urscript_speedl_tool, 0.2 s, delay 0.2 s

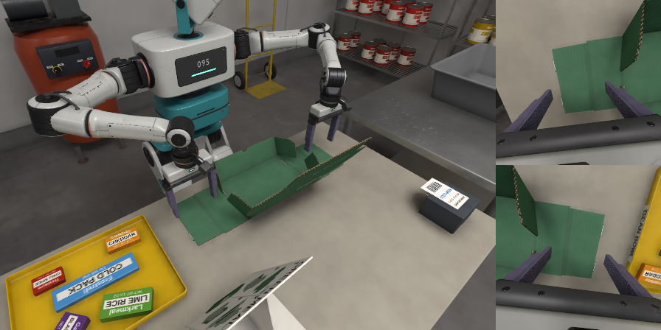R -150 664 600, 3 100 2, -81 4 -59, 115. L 279 665 911, -3 100 -2, -81 -4 -59, 114. Base. Camera 734, 1 65 76, 100 -1 0

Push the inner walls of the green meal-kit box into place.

speedl(in_tool([0.000, 0.004, 0.107, 0.00, 0.00, 0.00]), a=5) # right
rq_move(26) # right
speedl(in_tool([0.000, -0.004, 0.106, 0.00, 0.00, 0.00]), a=5) # left
rq_move(27) # left
set_base([0.000, 0.000, 0.00])
